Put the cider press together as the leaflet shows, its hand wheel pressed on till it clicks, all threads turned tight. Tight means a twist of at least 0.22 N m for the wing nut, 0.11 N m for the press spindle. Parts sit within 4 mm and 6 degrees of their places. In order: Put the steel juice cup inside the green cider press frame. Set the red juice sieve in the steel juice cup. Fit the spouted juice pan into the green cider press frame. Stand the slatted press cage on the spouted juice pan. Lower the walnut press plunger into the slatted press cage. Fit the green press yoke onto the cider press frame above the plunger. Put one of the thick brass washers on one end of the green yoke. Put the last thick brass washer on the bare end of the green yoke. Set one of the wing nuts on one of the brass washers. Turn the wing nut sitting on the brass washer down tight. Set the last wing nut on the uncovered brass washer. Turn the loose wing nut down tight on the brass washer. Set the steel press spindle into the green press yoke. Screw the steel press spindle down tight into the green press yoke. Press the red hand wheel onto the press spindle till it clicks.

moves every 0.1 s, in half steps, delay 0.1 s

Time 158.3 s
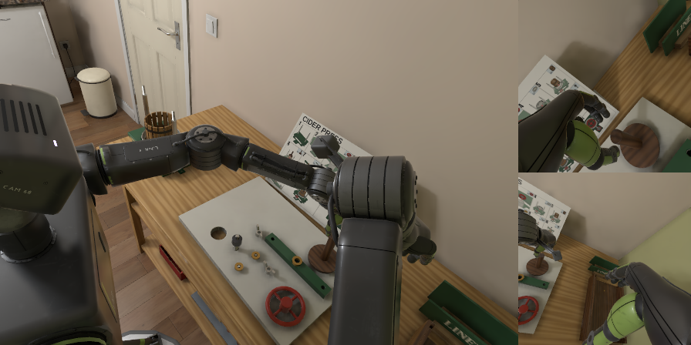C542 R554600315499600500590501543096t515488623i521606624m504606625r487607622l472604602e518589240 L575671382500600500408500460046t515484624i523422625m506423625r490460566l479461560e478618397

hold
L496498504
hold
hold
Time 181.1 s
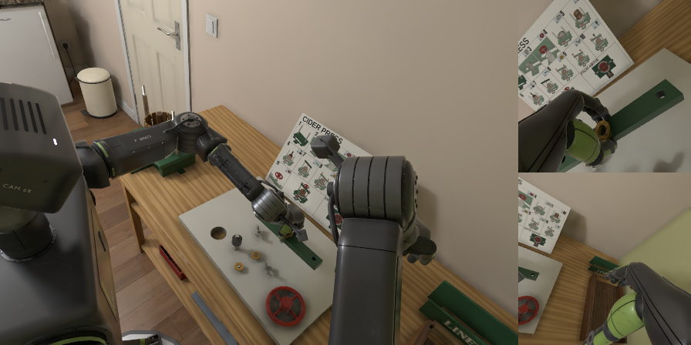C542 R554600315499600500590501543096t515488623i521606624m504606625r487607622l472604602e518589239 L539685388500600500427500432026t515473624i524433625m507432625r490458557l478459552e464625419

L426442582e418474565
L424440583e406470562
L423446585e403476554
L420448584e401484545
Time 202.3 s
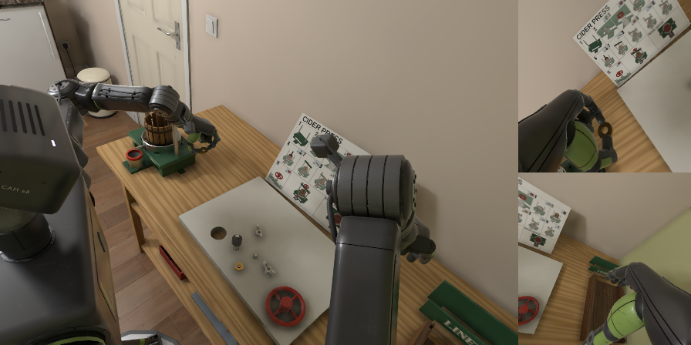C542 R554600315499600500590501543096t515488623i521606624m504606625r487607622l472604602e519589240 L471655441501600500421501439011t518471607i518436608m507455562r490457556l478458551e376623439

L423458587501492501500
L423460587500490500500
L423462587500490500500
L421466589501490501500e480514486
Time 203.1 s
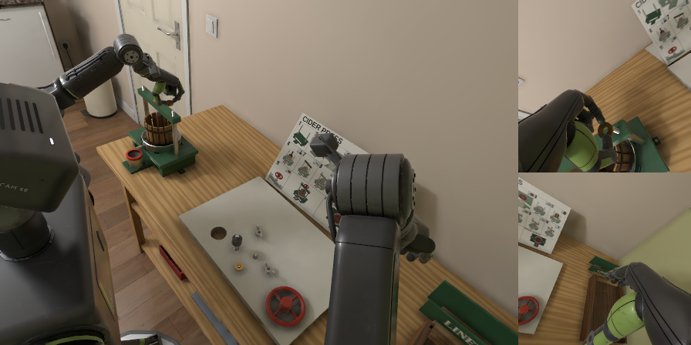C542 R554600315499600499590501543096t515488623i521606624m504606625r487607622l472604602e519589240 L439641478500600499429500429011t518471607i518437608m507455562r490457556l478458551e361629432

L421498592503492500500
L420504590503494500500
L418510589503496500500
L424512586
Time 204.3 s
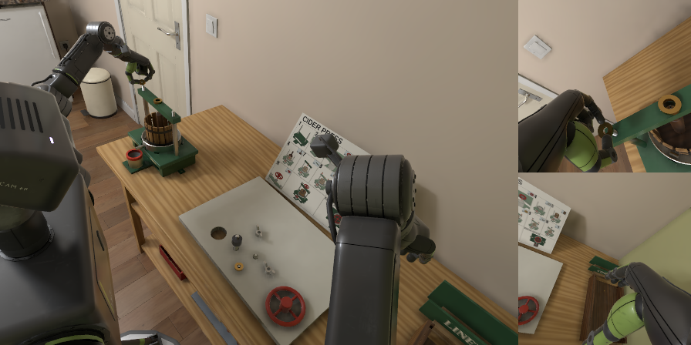C542 R554600315499600499590501543096t515488623i521606624m504606625r487607622l472604602e519589239 L404646518500600500435500424011t518471607i518437608m507455562r490457556l478458551e366626435

hold
hold
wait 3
L500496494
hold
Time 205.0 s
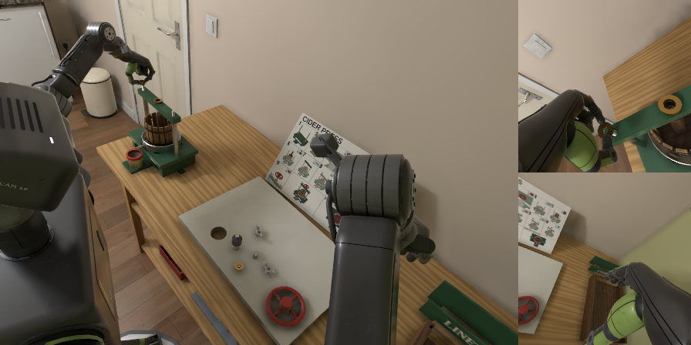C542 R554600315499600499590501543096t515488623i521606624m504606625r487607622l472604602e519589239 L404646518500600500435500424011t518471607i518436608m507455562r490457556l478458551e366626435

hold
hold
L499500499
L501502501
L500506503
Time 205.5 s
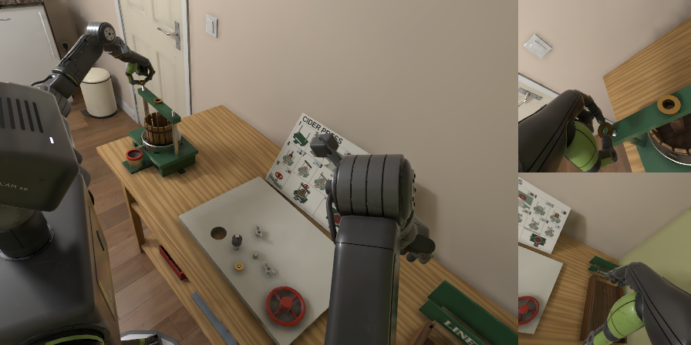C542 R554600315499600499590501543096t515488623i521606624m504606625r487607622l472604602e519589239 L404646518500600500435500424011t518471607i518436608m507455562r490457556l478458551e366626435

L501506501
L500508497
L500508497
L497508497
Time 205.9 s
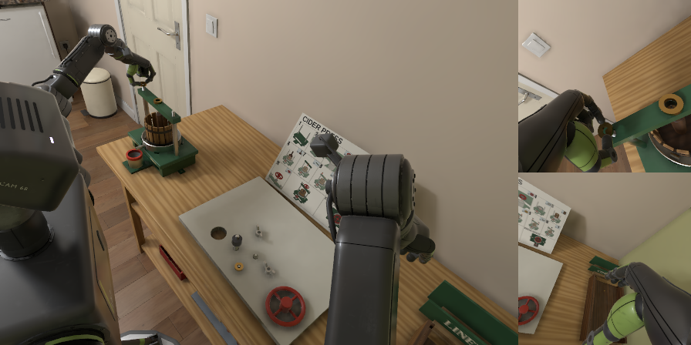C542 R554600315499600499590501543096t515488623i521606624m504606625r487607622l472604602e519589239 L405648519500600500435500424011t518471607i518436608m507455562r490457556l478458551e366626435

L497508497
L500508497
L500508497
L500508497
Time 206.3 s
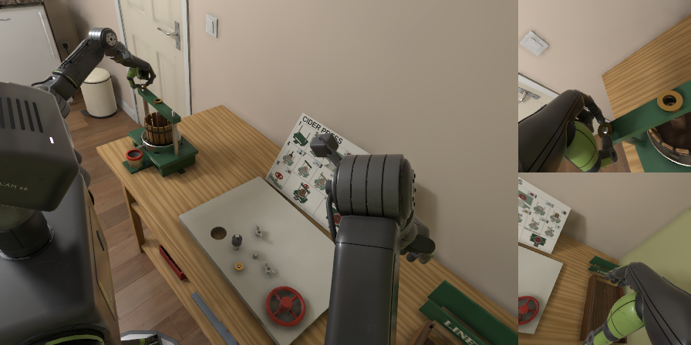C542 R554600315499600499590501543096t515488623i521606624m504606625r487607622l472604602e519589239 L404651519500600500435500424011t518471607i518436608m507455562r490457556l478458551e365626434

L500508497e500508497
L500506497
L500504497
L499506496
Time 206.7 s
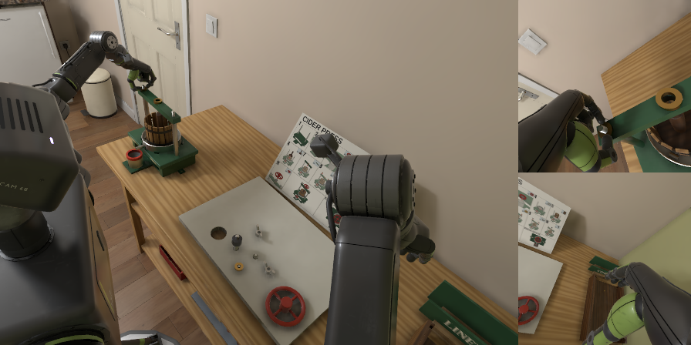C542 R554600315499600499590501543096t515488623i521606624m504606625r487607622l472604602e519589239 L405653519500600500435500424011t518471607i518436608m507455562r490457556l478458551e365627434

L500496497
hold
hold
hold
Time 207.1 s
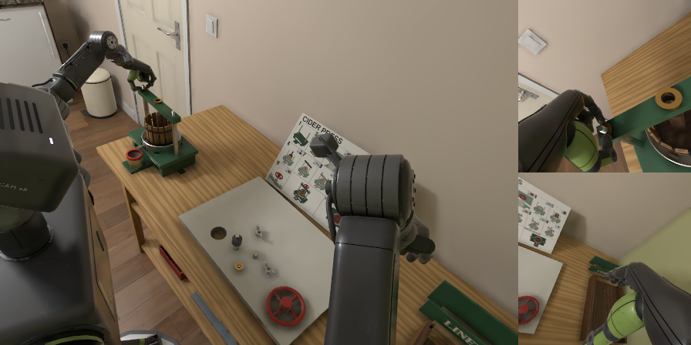C542 R554600315499600499590501543096t515488623i521606624m504606625r487607622l472604602e519589240 L405653519500600500435500424010t518471607i517436609m507455562r490457556l478458551e365627434

hold
hold
Lt499498499i501505498
Lt500499500i500501500
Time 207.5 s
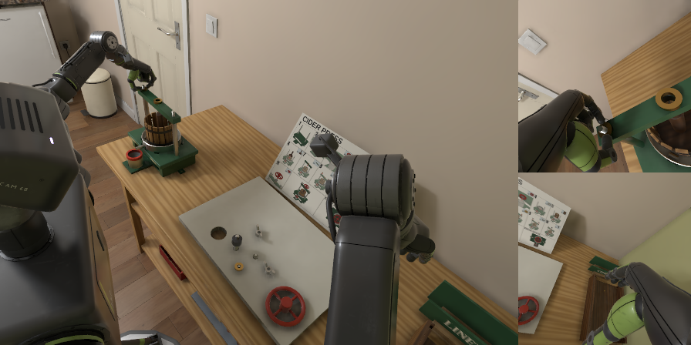C542 R554600315499600499590501543096t515488623i521606624m504606625r487607622l472604602e519589239 L405653519500600500435500424010t518471607i517436609m507455562r490457556l478458551e365627434

Lt500502500i500498500
Lt500504501i500496500
Lt499506500i499493500m500500501r500501501l500500501
Lt499503499i499495499m500501505r500502504l501502503
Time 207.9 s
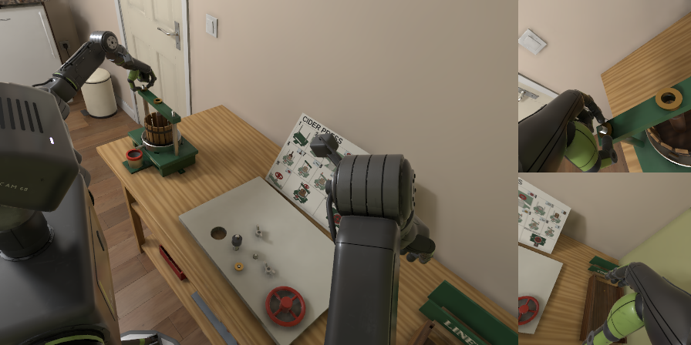C542 R554600315499600499590501543096t515488623i521606624m504606625r487607622l472604602e519589239 L405653519500600500435500424013t517473607i517434609m507455562r490457556l478458551e365627434

Lt500501499i500498499m500502507r500501503l501503504
Lm500502508r500501506l500501504
Lm500500506l500500503
Lm500499504l500500503
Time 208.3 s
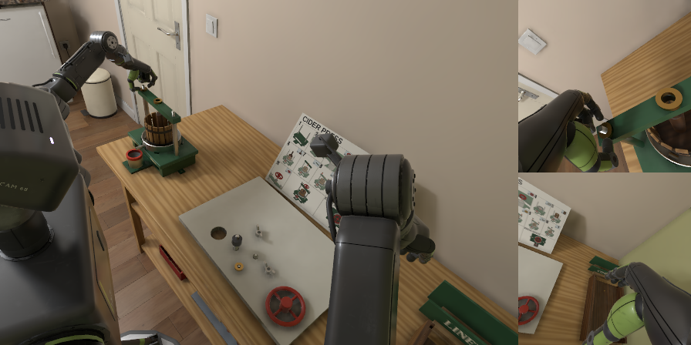C542 R554600315499600499590501543096t515488623i521606624m504606625r487607622l472604602e519589239 L405653519500600500435500424018t517476606i517430608m507457570r490459560l478460555e365627434

Lr500500502
Lr500500502
Lm500500501r500500502l501500501
L499488496t499503500i499497500l501500501
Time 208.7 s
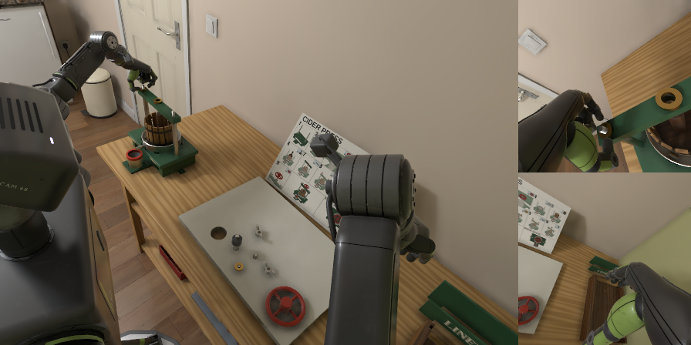C542 R554600315499600499590501543096t515488623i521606624m504606625r487607622l472604602e519589239 L405653519500600500435500424018t517476606i517430608m507456574r490459564l478461558e365627434

L499462496r500501501
L503436492500504500500l500500501
L517428474500510500500t500501500
L534436451500514500500
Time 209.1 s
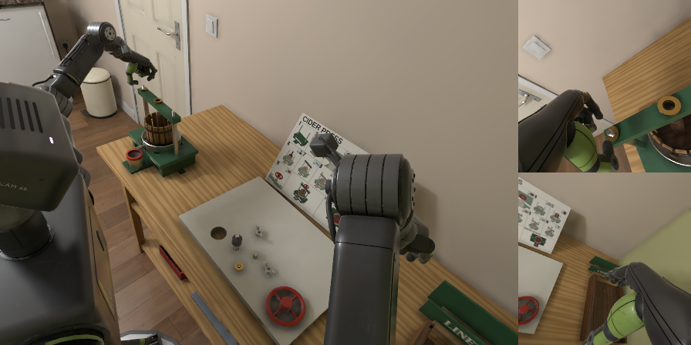C542 R554600315499600499590501543096t515488623i521606624m504606625r487607622l472604602e519589239 L405644518500600500434500425022t516479606i516427608m507456574r490460566l479461559e367626435

L553454424501520501500
L562474405501524501500
L567490398500526500500
L570500398497526500500e484518488
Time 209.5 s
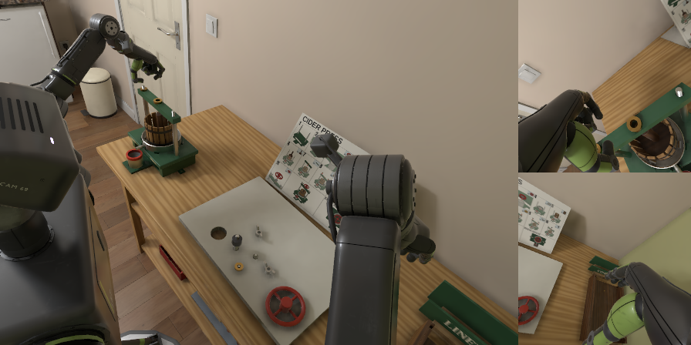C542 R554600315499600499590501543096t515488623i521606624m504606625r487607622l472604602e519589239 L415636504500600501425500434023t516479606i516427608m507456574r490460566l478461560e364627433

L573510398497526500500
L574516400499526499500
L573522401499526499500
L573528401497526500500
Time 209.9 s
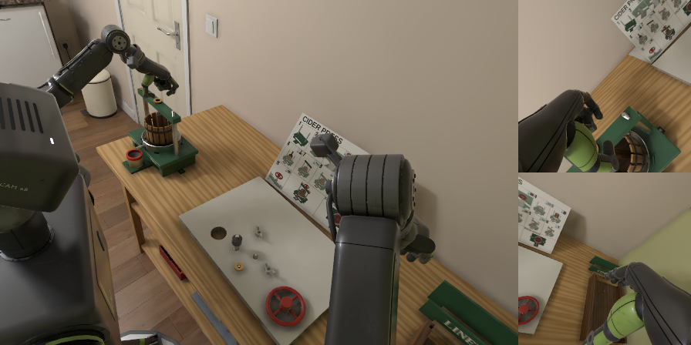C542 R554600315499600499590501543096t515488623i521606624m504606625r487607622l472604602e519589240 L433639480500600501412500452023t516479606i516427608m507456574r490460566l478461560e360630431

L572532404497526500500
L574536405499526499500e505504503
L572542407499524499500
L571542408499524499500
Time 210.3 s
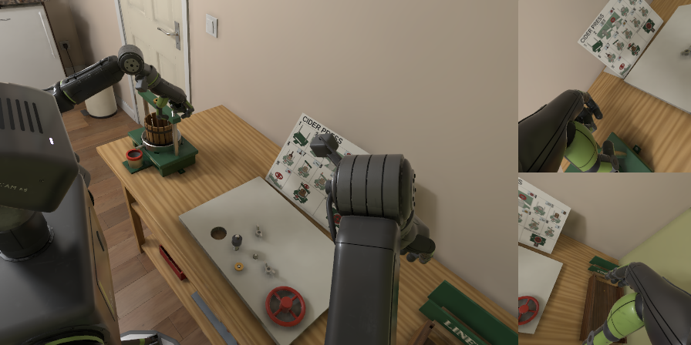C542 R554600315499600499590501543096t515488623i521606624m504606625r487607622l472604602e519589240 L448646460500600501405500469023t516479606i516427608m507456574r490460566l478461560e360630431

L571546408499524499500
L569546406499526499500
L567546406499524499500
L565546405499524499500
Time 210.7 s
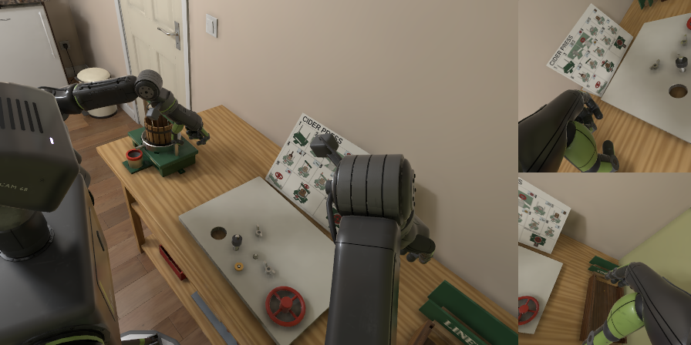C542 R554600315499600499590501543096t515488623i521606624m504606625r487607622l472604602e519589240 L463656440500600500401500487023t516479606i516427608m507456574r490460566l478461560e365627434

L561546403500522500500
L558544400500522500500
L557544399499522499500
L556542400499522499500
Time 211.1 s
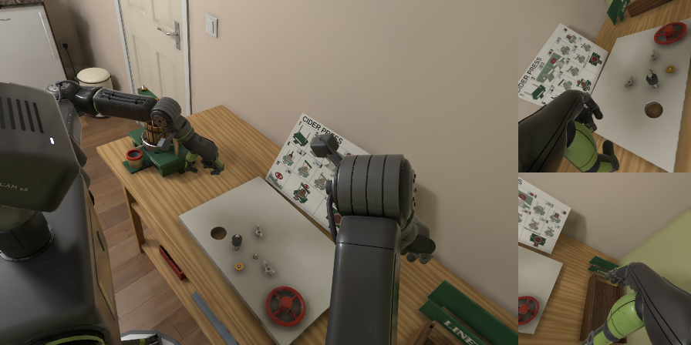C542 R554600315499600499590501543096t515488623i521606624m504606625r487607622l472604602e519589240 L476667419499600500400499504023t516479606i516427608m507456574r490460566l478461560e377623440

L553540397501520499500e595480523
L550540397501520499500e604482518
L549542398500520497500e610490509
L550548400499520499500
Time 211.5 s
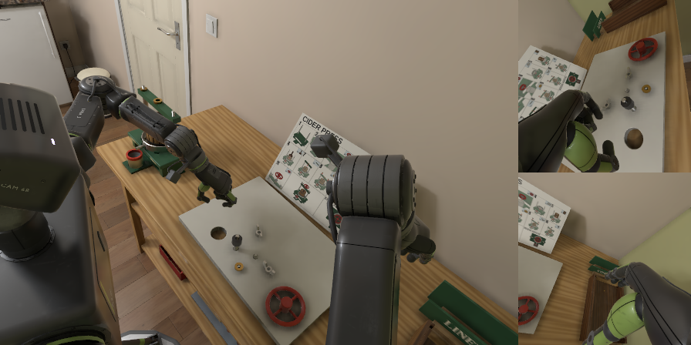C542 R554600315499600499590501543096t515488623i521606624m504606625r487607622l472604602e519589240 L487675400499600501402499518023t516479606i516427608m507456574r490460566l478461560e398619445

L552554408500520500500
L556562416500520500500
L558572427499520499500
L557574441500520497500
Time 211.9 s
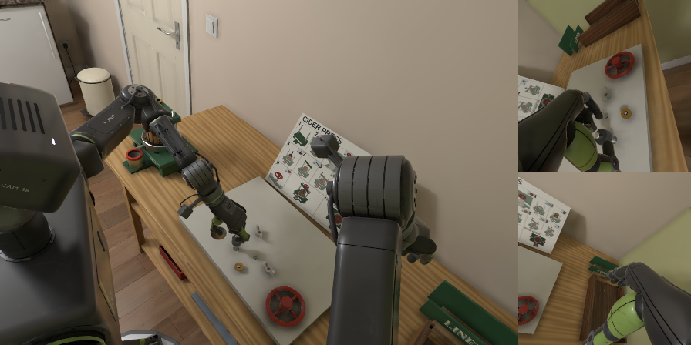C542 R554600315499600499590501543096t515488623i521606624m504606625r487607622l472604602e519589240 L498687380499600500406499533023t516479606i516427608m507456574r490460566l478461560e424622443

L546564464500516497500e565530474
L532546482500510497500
L516524497
L503506500500502500500
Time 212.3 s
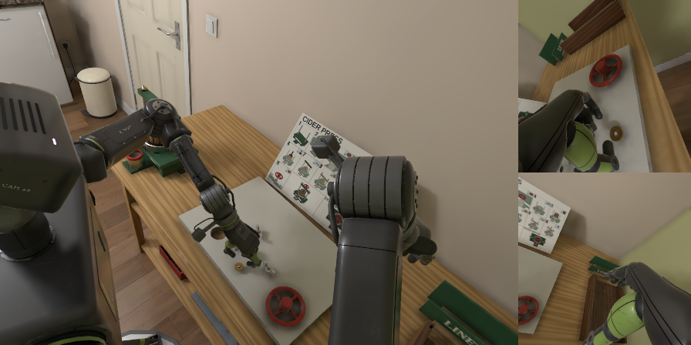C542 R554600315499600500590501543096t515488623i521606624m504606625r487607622l472604602e519589239 L509702370500600500410500544023t516479606i516427608m507456574r490460566l478461560e439629437

hold
hold
L493516501
L489530499
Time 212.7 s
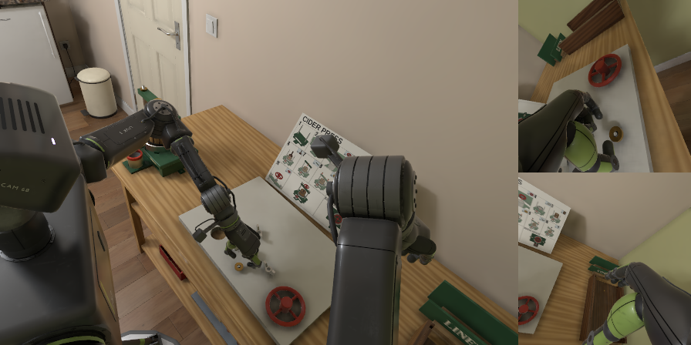C542 R554600315499600500590501543096t515488623i521606624m504606625r487607622l472604602e519589239 L509702370500600500411500545023t516479606i516427608m507456574r490460566l478461560e440629437

L489528499
L494516500
L499512501
L500510500
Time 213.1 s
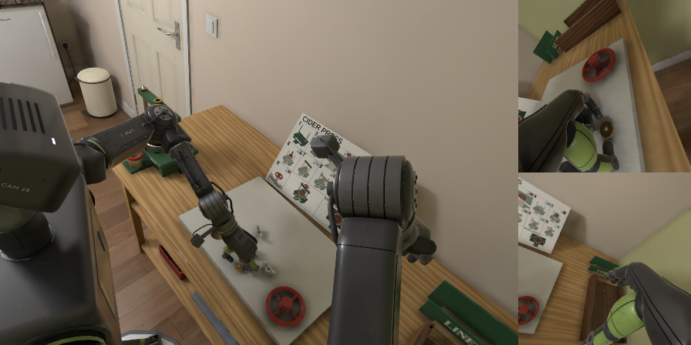C542 R554600315499600500590501543096t515488623i521606624m504606625r487607622l472604602e519589239 L507707370500600500411500545023t516479606i516427608m507456574r490460566l478461560e439633437

L499506499
hold
hold
Lt501495500i501505500
hold
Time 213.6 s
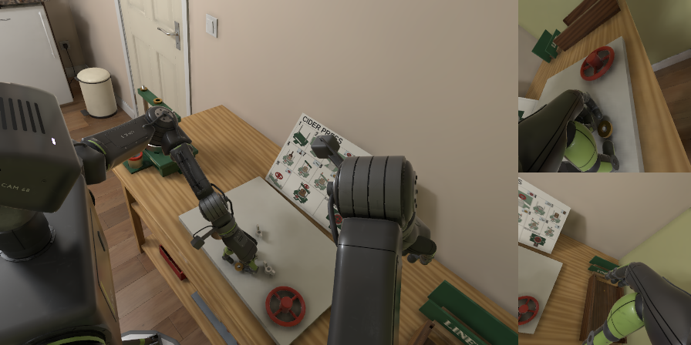C542 R554600315499600500590501543096t515488623i521606624m504606625r487607622l472604602e519589239 L507709370500600500411500545023t516479606i516427608m507456574r490460566l478461560e439634437

Li501505500
Lt500498500i500505500
Li500505500
Lt500498500i500505500
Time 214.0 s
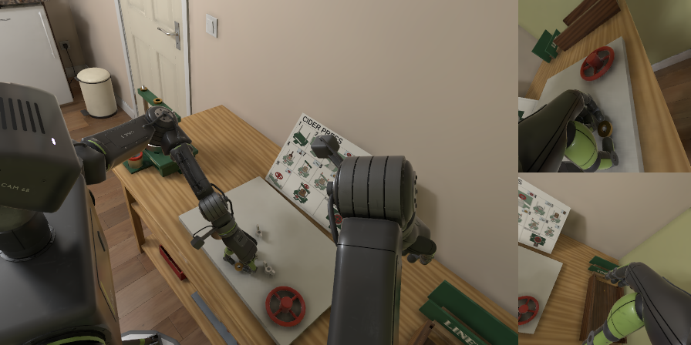C542 R554600315499600500590501543096t515488623i521606624m504606625r487607622l472604602e519589239 L507709370500600500411500545014t517474606i517433608m507456574r490460566l478461560e439634437

Lt500497500i500501500
Lt500496500
Lt500498500
Li501504498m500500499
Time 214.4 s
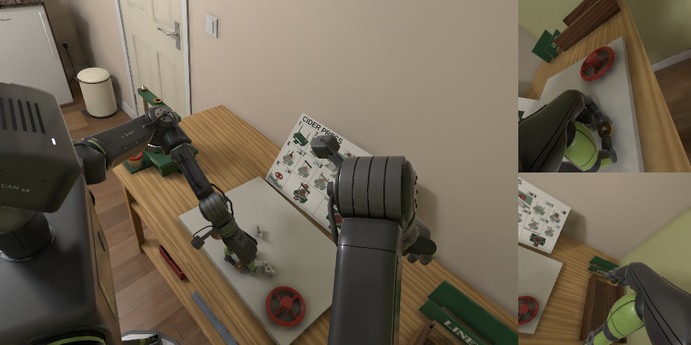C542 R554600315499600500590501543096t515488623i521606624m504606625r487607622l472604602e519589239 L507709370500600500411500545010t517471607i517435608m507456574r490460566l478461560e439634437

Lt500498498i501507497m500500497r500499498l501500498
Lt501496498i502508497r500500497
Li501507497m500500497r500500497l501500497
Lm500500497r500500497
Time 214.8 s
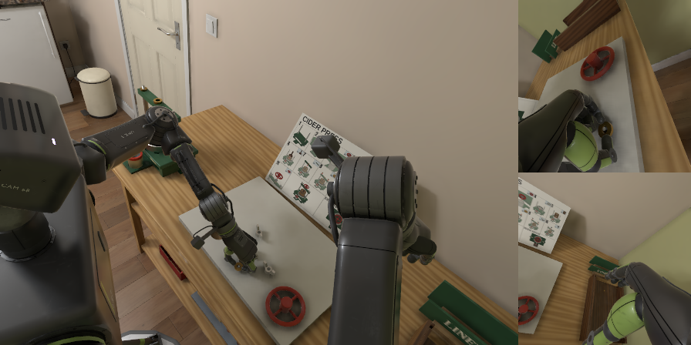C542 R554600315499600500590501543096t515488623i521606624m504606625r487607622l472604602e519589239 L507709370500600500411500545010t517471606i518436608m507456571r490460564l479460558e439634437

Lt500495498m500500497r500500497l500500498
Lm500500497r500500497l500500498
hold
L497494500m500500497r500499497l500499498
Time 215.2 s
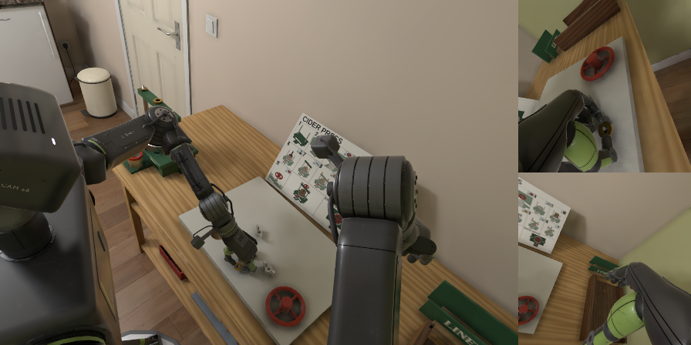C542 R554600315499600500590501543096t515488623i521606624m504606625r487607622l472604602e519589239 L507709370500600500411500545010t518471607i518436608m507456568r490460561l479460555e439634437

L496468501500498500500
L494436508500494500500m500500497r500499498l500499498
L480412531501490499500
Re500500503 L464406556500486500500m500499498r499499498l500499498e432440529
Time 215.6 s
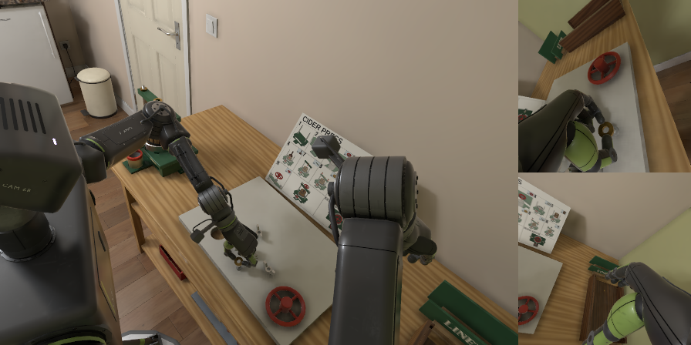C542 R554600315499600500590501543096t515488623i521606624m504606625r487607622l472604602e519589239 L507703371499600500410499543010t518471607i518436608m507456565r490459558l479459553e438631438

L453412577499484499500e403444530
L448424586500486500500e389462526
L443432593499486501500r500498499e381476517
L445434597499486501500
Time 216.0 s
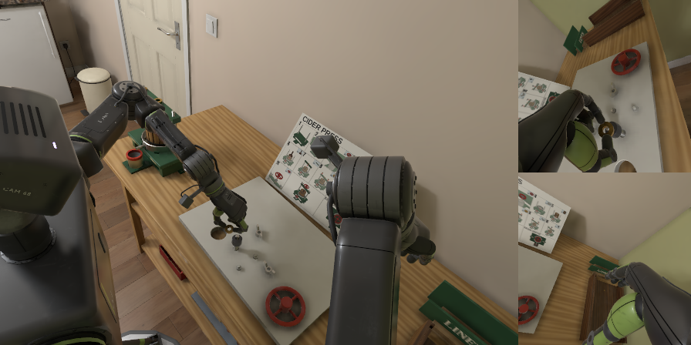C542 R554600315499600499590501543096t515488623i521606624m504606625r487607622l472604602e518590240 L498685386500600500406500533010t518471607i518436608m507455563r490458556l478458551e418620444

L443440596501484501500
L442442597501482501500
L440444598500482500500
L439444600500480500500
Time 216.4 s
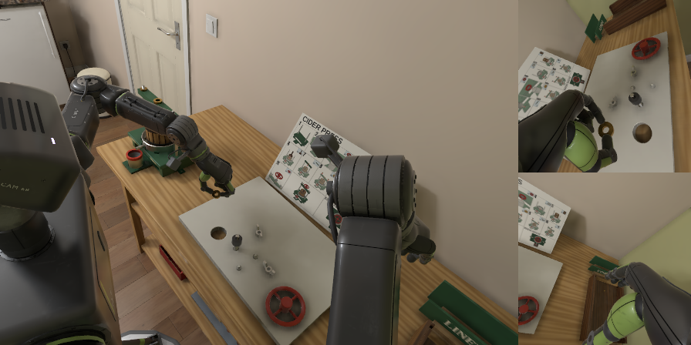C542 R554600315499600500590501543096t515488623i521606624m504606625r487607622l472604602e518589239 L485670410500600500402500520010t518471607i518436608m507455563r490457556l478458551e393619444

L439446600500480503500
L440448601500480503500
L440450601501480501500
L437450601500480500500
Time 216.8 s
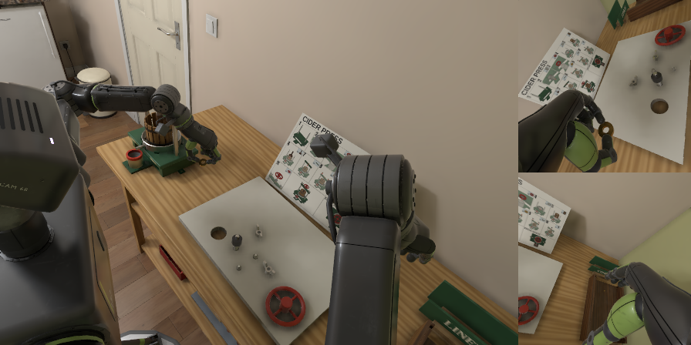C542 R554600315499600500590501543096t515488623i521606624m504606625r487607622l472604602e519589239 L473660429500600500400500507010t518471607i518436608m507455563r490457556l478458551e375623439

L436450600500482500500e464518481
L436450600501484501500e480518486
L436452600501486501500
L434456601501486501500
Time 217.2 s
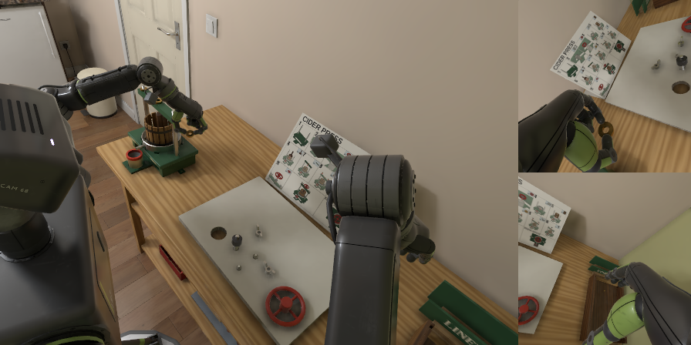C542 R554600315499600499590501543096t515488623i521606624m504606625r487607622l472604602e519589240 L460650451500600500400500493010t518471607i518436608m507455563r490457556l478458551e367627435

L433466602501484501500
L437478598501484501500
L448492583501486501500
L464502562501488501500
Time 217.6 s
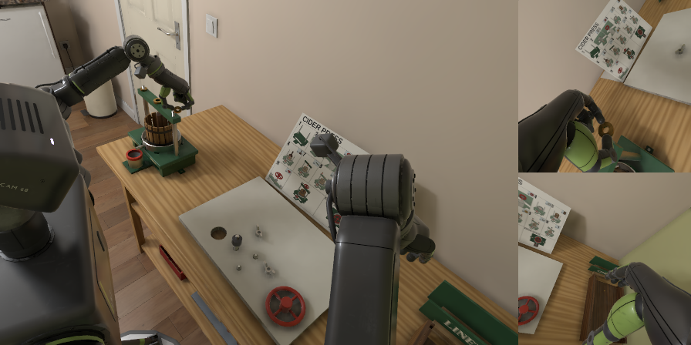C542 R554600315499600499590501543096t515488623i521606624m504606625r487607622l472604602e519589240 L445643475500600499402500481010t518471607i518436608m507455563r490457556l478458551e365627434

L483506532
L494508508
L499508499
L499506496
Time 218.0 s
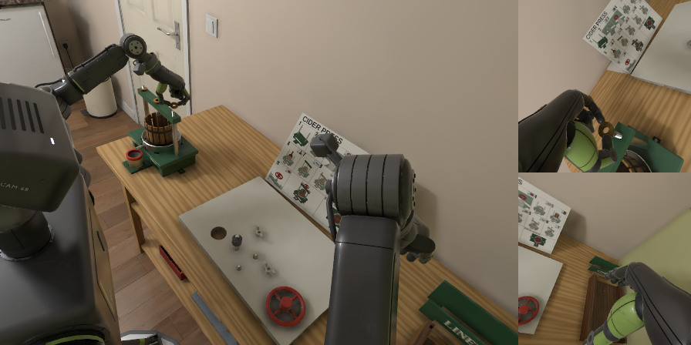C542 R554600315499600499590501543096t515488623i521606624m504606625r487607622l472604602e519589240 L441644482500600500403500477010t518471607i518436608m507455563r490457556l478458551e365627434

hold
hold
L500498497
hold
hold
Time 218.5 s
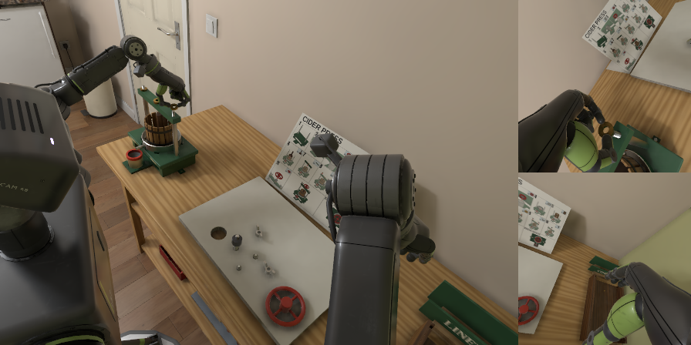C542 R554600315499600499590501543096t515488623i521606624m504606625r487607622l472604602e519589240 L441646481499600500403499477010t518471607i518436608m507455563r490457556l478458551e365627434

L498500494
L496504493
L495506491
L496506493
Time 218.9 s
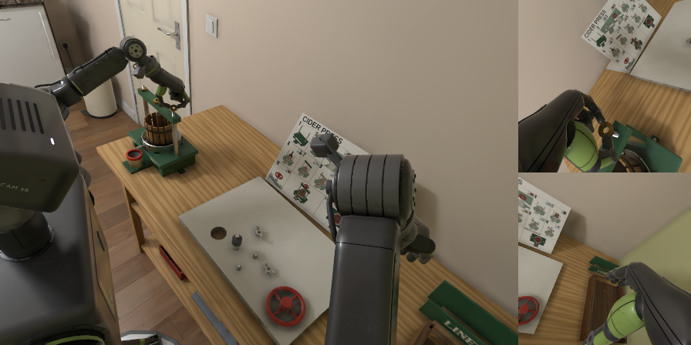C542 R554600315499600499590501543096t515488623i521606624m504606625r487607622l472604602e519589240 L441647481500600500403500477010t518471607i518436608m507455563r490457556l478458551e364628434

L498508494
L499510496
L500510497e497508497
L500508497e499506499
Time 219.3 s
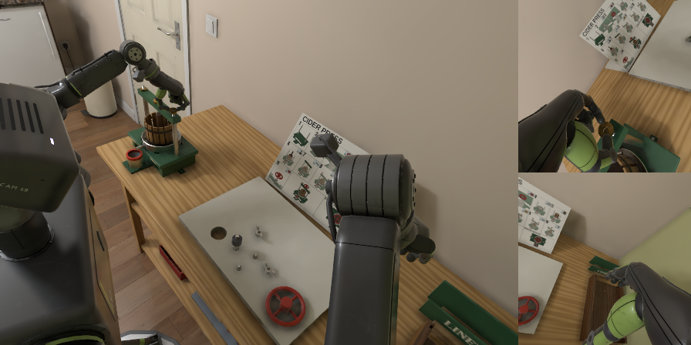C542 R554600315499600499590501543096t515488623i521606624m504606625r487607622l472604602e519589240 L441649480499600500403499477010t518471607i518436608m507455563r490457556l478458551e363628433

L500506497e499504499
L500508497e499504499
L499510496t499495497i501506498
L499510496
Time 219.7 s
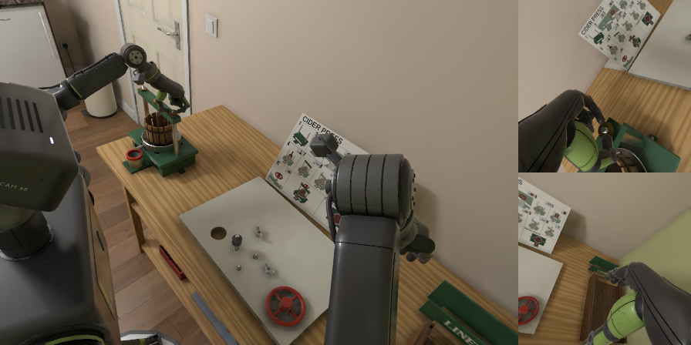C542 R554600315499600499590501543096t515488623i521606624m504606625r487607622l472604602e519589239 L441652480499600500403499477010t517471607i518436608m507455563r490457556l478458551e363629433

L500508497
L500506497
L499504499
L500496497
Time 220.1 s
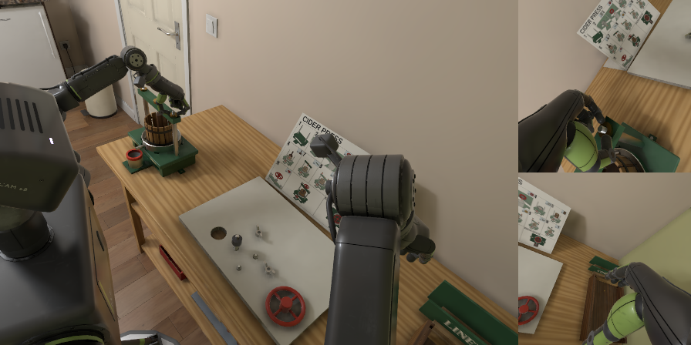C542 R554600315499600499590501543096t515488623i521606624m504606625r487607622l472604602e519589239 L441653480500600500403500477010t516471606i518436609m507455563r490457556l478458551e362630432

hold
hold
hold
hold
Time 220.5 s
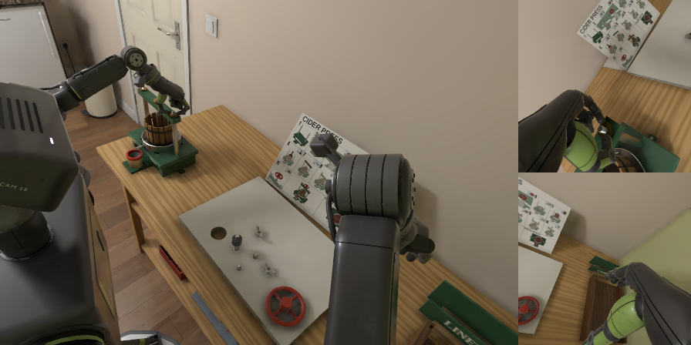C542 R554600315499600499590501543096t515488623i521606624m504606625r487607622l472604602e519589240 L441653480500600500403500477010t516470606i518436609m507455563r490457556l478458551e362630432

hold
L499498499t501497498i501505498
Lt500499499i500502499
Lt500501500i500499500
Lt499504500i499496500
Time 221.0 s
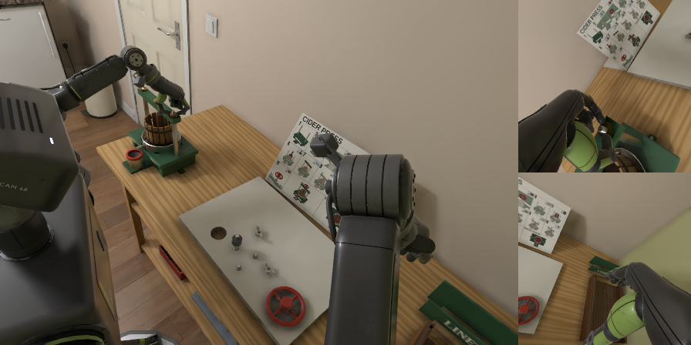C542 R554600315499600499590501543096t515488623i521606624m504606625r487607622l472604602e519589239 L441653480500600500403500477010t517471606i518436609m507455563r490457556l478458551e362630432

Lt499506501i499494500
Lt500504500m500501502r500501502l500501501
Lm500501506r500502504l501502503
Li500500499r500503505l501502505
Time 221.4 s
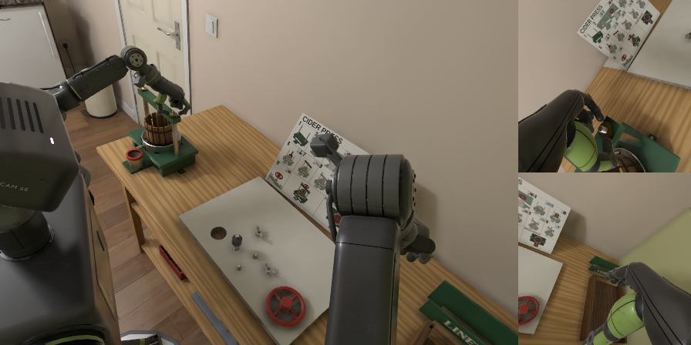C542 R554600315499600499590501543096t515488623i521606624m504606625r487607622l472604602e519589239 L441653480499600500403499477018t516476607i517430609m507455563r490457556l478459551e362630432

L500494497m500500506r500501506l500501503
L500480497m500500506
L499468496r500499503l500500502
L499464496r500500502
